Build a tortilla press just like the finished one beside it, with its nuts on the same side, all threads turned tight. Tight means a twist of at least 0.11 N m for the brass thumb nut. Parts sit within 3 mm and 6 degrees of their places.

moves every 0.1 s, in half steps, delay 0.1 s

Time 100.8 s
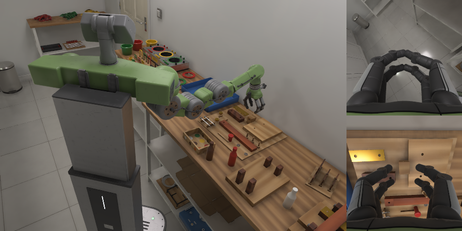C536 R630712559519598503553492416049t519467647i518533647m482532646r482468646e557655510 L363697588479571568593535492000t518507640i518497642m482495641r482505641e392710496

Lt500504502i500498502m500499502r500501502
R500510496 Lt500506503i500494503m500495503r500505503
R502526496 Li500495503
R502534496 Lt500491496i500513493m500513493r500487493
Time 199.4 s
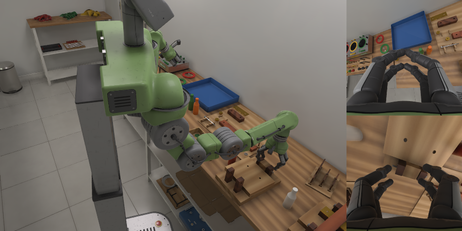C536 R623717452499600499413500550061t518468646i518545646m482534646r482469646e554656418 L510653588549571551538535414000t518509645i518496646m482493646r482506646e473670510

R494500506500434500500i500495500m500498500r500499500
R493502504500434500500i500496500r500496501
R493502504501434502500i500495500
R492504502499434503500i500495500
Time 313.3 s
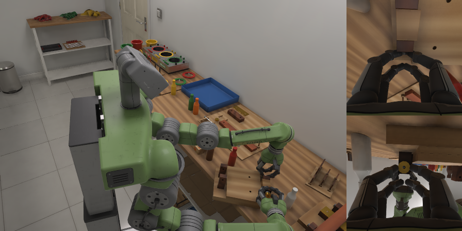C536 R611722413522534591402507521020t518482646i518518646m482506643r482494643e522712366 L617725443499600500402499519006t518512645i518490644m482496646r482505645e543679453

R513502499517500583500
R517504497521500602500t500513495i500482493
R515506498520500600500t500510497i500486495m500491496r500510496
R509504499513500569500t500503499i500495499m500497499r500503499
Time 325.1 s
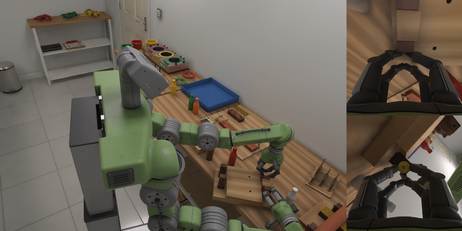C536 R614723413496524597431429514020t519482646i518518646m482505644r482494644e540701363 L617725443499600500402499519006t518512645i518489644m482496646r482505645e543679453

R492494502491500457500t500499500
R484490505481500418500t500498500i500502500m500502500r500498500 Lt501461469i499551452e501492502
R478490506479500398500t500498500i500502500m500502500r500498500
R475492505480500400500t500501501i500501501m500508503r500492503
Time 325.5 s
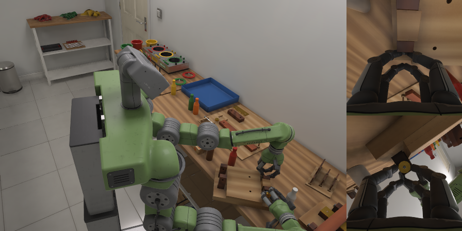C536 R613722413507532594409464519025t519480646i518521646m482507644r482492644e529708365 L617725443499600500402499519006t519512645i518489644m482496646r482505645e542679453

R483496503486500429500t500504501
R492498502492500463500t500501501m500506502
Rt500504498i500493498m500493498r500507498
R498498501502498508500t500508496i500485495m500484494r500516494
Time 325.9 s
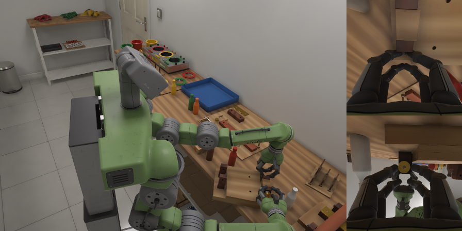C536 R611722413522534591402508521024t519481647i518521647m482513646r482486647e521713366 L617725443499600500402499519006t519512644i518489644m482496646r482505645e543678453

R504498500511498545500t500514494i500478491m500478490r500523490
R515500498517500583500i500481493m500484493
R517506497521500602500r500514493
R515508498520500600500t500509497i500489496m500492496r500508496 L498498501500498500500
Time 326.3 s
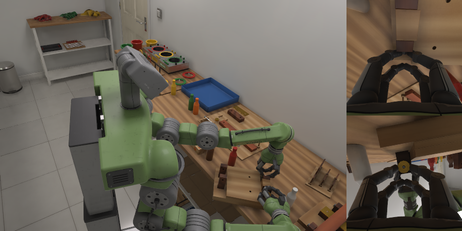C536 R613722413507532594408466519020t518482646i518518646m482505644r482495644e534706364 L617725443499600500402499519006t519511644i518489644m482496646r482505645e542679453

R508506498513500569500t500503499i500496499m500497499r500503499
Rt500499500i500500499m500501500r500499500
R489494502493500469500t500498500i500501500m500501500r500499500e477508504 L494496501
R481490504482500420500t500498500i500501500m500502500r500498500e441526510
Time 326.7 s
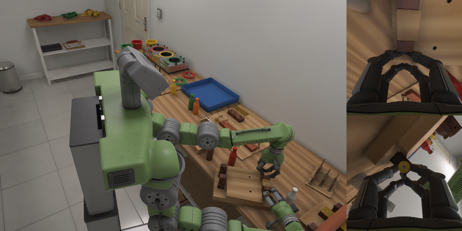C536 R614723413496525597427433514023t518481646i518519646m482507645r482493645e538703363 L617725443498600500402498519006t519511644i518489644m482496646r482505645e542678453

R477490504478500397500t500498500i500502500m500502500r500498500
R478490506480500400500t500502500i500499501m500508502r500492502
R484494505486500429500t500499500i500497500
R492498502492500463500i500496501
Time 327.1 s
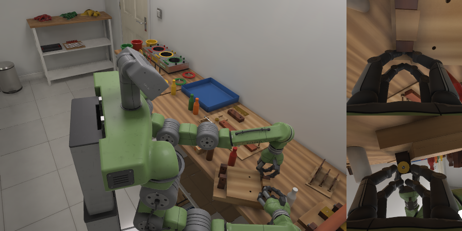C536 R611722413518534592402498520025t518479646i518520646m482511645r482488645e523711366 L617725443498600500402498518006t519511644i518489644m482496646r482505645e543679453

Rt500501500i500499500m500500501r500500501
R498500501502500508500t500507498i500492497m500491497r500509497
R506500499511500545500t500512496i500485493m500483493r500517493
R515502498517500583500t500514495i500481492m500481491r500519491
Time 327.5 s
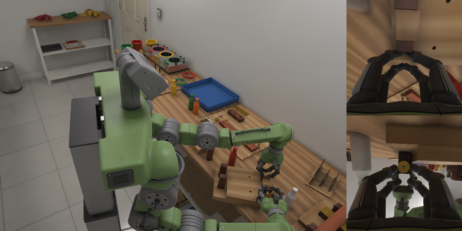C536 R611722413519534592402501520022t518480646i518518646m482510645r482490645e525710365 L617725443499600500402499518006t519511644i518489645m482496646r482505645e543679453

R517504497521500602500m500488494r500512494
R514506496520500600500t500510497i500486495m500491496r500509496
R508504498513500569500t500503499i500495499m500497499r500503499 Lt499461470i500552451
Rt500499500i500501500m500501500r500499500
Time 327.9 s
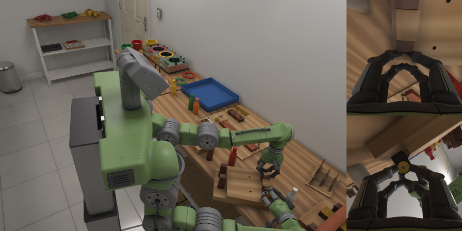C536 R614723413497526597425436515020t518481646i518517646m482506643r482494643e540702363 L617725443499600500402499519006t519511644i518489645m482496646r482505645e542679453

R489494502492500467500t500498500i500501500m500502500r500498500
R481490504482500420500t500498500i500502500m500502500r500498500
R478490506479500398500t500497500i500502500m500502500r500498500e422538514
R478492506480500400500t501500500i500499500m500505502r500495502
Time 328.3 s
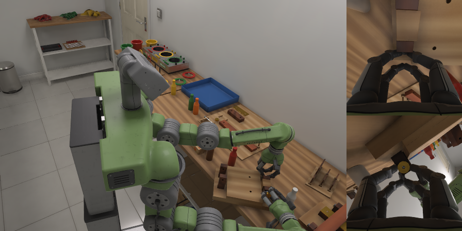C536 R613722413506532595409463519025t518478646i518520646m482508644r482492644e530707364 L617725443498600500402498518006t518511644i518489645m482496646r482505645e542679453

R483496503486500429500t501506499i500492498m500499500r500501500
R492498502494500462500t500511497i500484495m500491497r500509497
R497498502t500499501i500500501m500503502r500497502
R498500501501500506500t500503499i500493498m500499500r500501500
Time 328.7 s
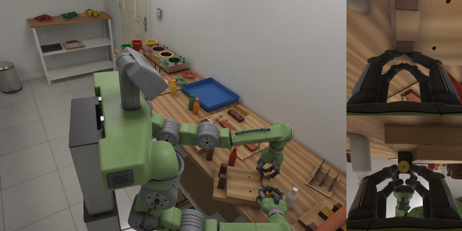C536 R611722413522534592402508520021t518481646i518518646m482506644r482493644e521712366 L617725443499600500402499518006t518511644i518489645m482496646r482505645e543679453

R507500500509500546500t500508498i500486495m500492497r500508497
R516502500518500585500t500513495i500481492m500485493r500515493
R518506499522500603500m500488494r500512494
R515508498520500600500t500510497i500485495m500490496r500510496
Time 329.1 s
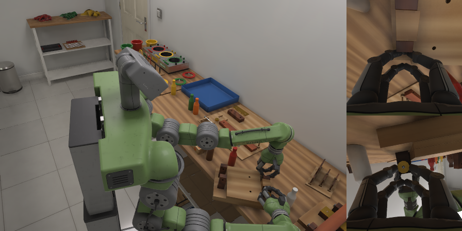C536 R613722413507531595408466519020t518481646i518517646m482506644r482494644e534705364 L617725443499600500402499518006t518511644i518489645m482496646r482505645e543679453

R509504499512500567500t500503500i500495499m500497499r500503499
Rt500499500i500501500m500501500r500499500
R489496502492500467500t500498500i500501500m500502500r500498500
R481490504482500420500t500497500i500502500m500502500r500498500
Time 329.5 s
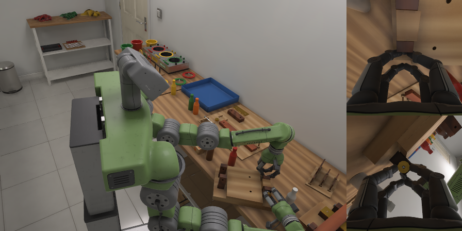C536 R614723413496525597427433515023t518480646i518519646m482507644r482493644e538702363 L617725443499600500402498518006t518511644i518489645m482496646r482505645e542679453

R476490507479500398500t500497500i500502500m500503500r500497500
R478492506480500400500t500502500i500500501m500508502r500493502
R483494503486500429500t500505500i500500501
R491496501494500462500t500504500i500499500r500495502
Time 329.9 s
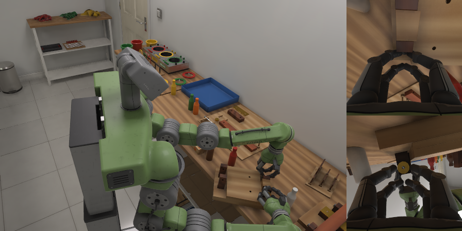C536 R611722413520535592402502520025t518479646i518520647m482513646r482487646e523711366 L617725443499600500402499518006t518511644i518489645m482496646r482505645e543679453

Rt500501499i500496498m500499500r500501500
R499500503501500506500t500505498i500488496m500490497r500509497
R507500500509500546500t500506497i500487495m500489496r500511496
R515502498518500585500t500505499i500491498m500494498r500506498
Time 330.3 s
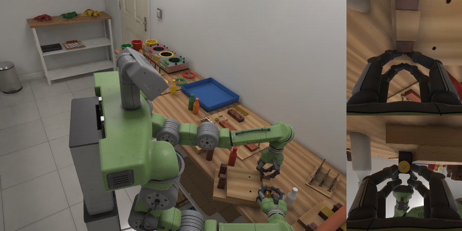C536 R611722413519534592402501520021t518481646i518518646m482510645r482490645e525711365 L617725443499600500402499518006t518511644i518489645m482496646r482505645e543679453

R517506497521500602500t501506499i500492498m500498500
R515508498520500600500r500502500
R509506499513500569500t501506498i500490497m500497499r500503499
R501502502506500534500t500507497i500488496m500495498r500505498
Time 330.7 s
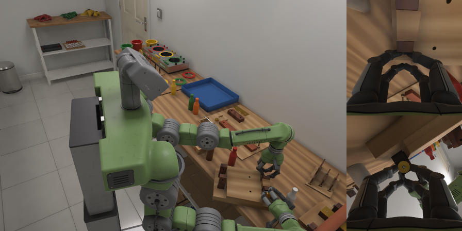C536 R614723413497526597425436515021t518481646i518518647m482507644r482493644e540702363 L617725443499600500402499518006t518511644i518489645m482496646r482505645e542679453

R497500502502500511500
hold
Rt500509497i500487495m500494497r500506497
Rt500510496i500485494m500492496r500508496
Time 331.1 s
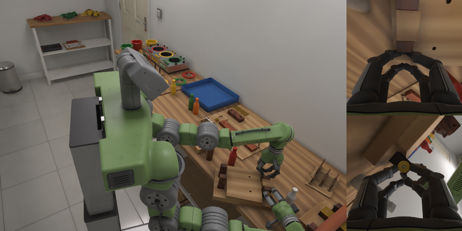C536 R615723413495524597431429514020t518481646i518518646m482506643r482494643e541702363 L617725443499600500402498518006t518511644i518489645m482496646r482505645e542679453

Rt500507497i500488495m500494497r500506497
Rt500502499i500496499m500498499r500502499
R494498501498500492500t500499500i500501500m500501500r500499500
R488496503489502455500t500499500i500502500m500502500r500498500 Lt500462471i500552450
R481492504481502418500t500498500i500502500m500502500r500498500
R478490506479500398500t500497500i500501500m500503500r500497500
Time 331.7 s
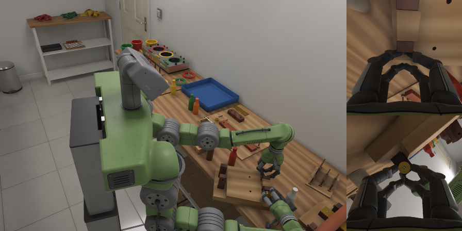C536 R613723413505531595413455519025t518480646i518521647m482508644r482492644e533706364 L617725443498600500402498518006t518511644i518489645m482496646r482505645e542679453

R478490506480498400500t501501501i500499500m500508503r500492503
R484494505486500429500t501503501r500493503
R490496503492500463500
Rt500501500m500501501r500499501
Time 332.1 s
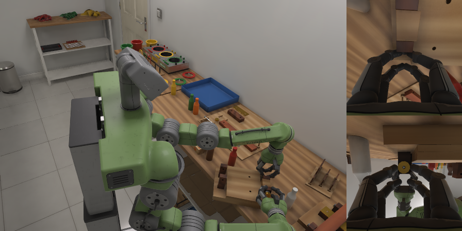C536 R611722413522534591402507521024t519481647i518520647m482515646r482485646e521713366 L617725443499600500402498518006t518511644i518489645m482496646r482505645e543679453

R498500501502500508500t500505498i500491497m500492497r500507497
R507500500511500545500t500510496i500484494m500485494r500515494
R515502498517500583500t500514495i500480492m500481492r500519492
R517504497521500602500t500513495m500487494r500513494
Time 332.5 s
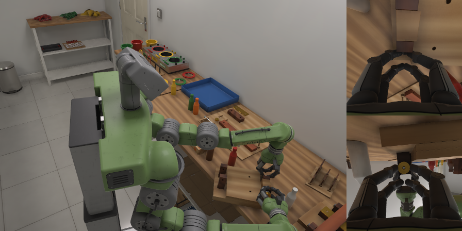C536 R612723413511533594405476520020t518482646i518518646m482506643r482494643e529709365 L617725443499600500402499518006t518511644i518489645m482496646r482505645e543679453

R515506498520500600500t500510497i500485495m500492497r500508497e581446487 Le503500501
R508504498513500569500t500503499i500495499m500498499r500502499
Rt500499500i500501500m500501500r500499500
R489494502493500469500t500498500i500501500m500502500r500498500
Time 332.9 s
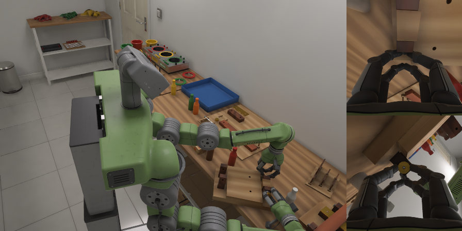C536 R614724413496525597429431515022t518481647i518519647m482507643r482493643e540702363 L617725443499600500402499518006t518511644i518489645m482496646r482505645e542679453

R481490504482500420500t500498500i500502500m500502500r500498500
R478490506478500397500t500498500i500502500m500503500r500497500
R478492506480500400500t500501500i500497500m500508503r500492503
R483494503486500429500t500503499i500496499m500503502r500497502
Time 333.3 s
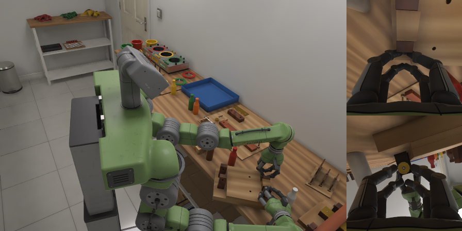C536 R611722413516534592403491521026t518479647i518521647m482510644r482489644e525710365 L617725443499600500402498518006t518511644i518489645m482496646r482505645e543679453

R492498502492500463500t500509497i500488496m500494498r500506498
R497498502t500513495i500483493m500483493r500517493
R498498501504500507500t500513495i500481492m500483493r500517493
R506500499511500545500i500481492r500512495
